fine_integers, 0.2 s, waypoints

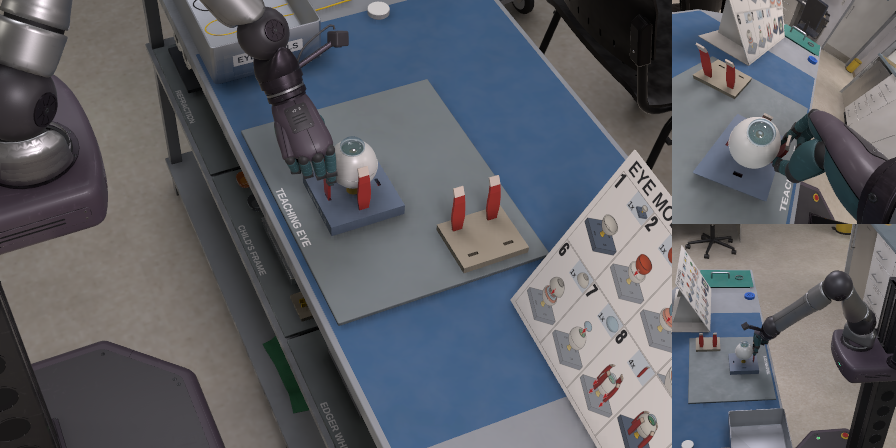R 474 -106 88, 19 0 -98, -5 -100 -1, 8, tips 15 30 124, 15 61 125, 7 45 62, -10 43 56, -22 42 51. Base. Camera 33 -1201 1295, 26 61 -75, 92 -39 -1
47369,-10561,8840,-31230,822,-3011,791,1494,3040,12404,1543,6123,12516,684,4538,6245,-1002,4339,5573,-2196,4156,5072,0,0,0

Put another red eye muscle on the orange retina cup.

47396,-10534,8591,-31225,816,-3013,0,1605,4356,12035,1731,4908,12137,682,4540,6236,-1032,4278,5594,-2140,4114,5105,3,2,0
